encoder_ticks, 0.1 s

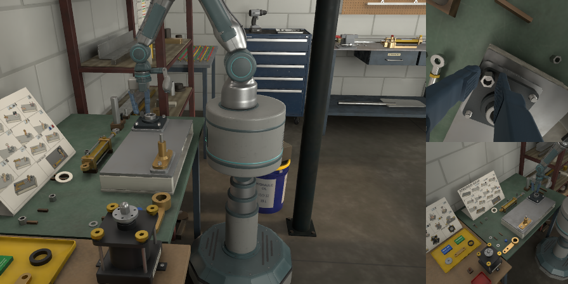R joints -9 22 130 1 28 -95, 424 64 934, -1 1 -100, -97 -23 0, 28. Torso joints 207. Base. Camera -32 1458 1441, 11 -91 -41, -99 -12 0
1947,2294,3530,2061,2370,962,28,207,0,0,2048

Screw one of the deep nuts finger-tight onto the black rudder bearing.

1951,2305,3521,2056,2371,633,28,207,0,0,2048
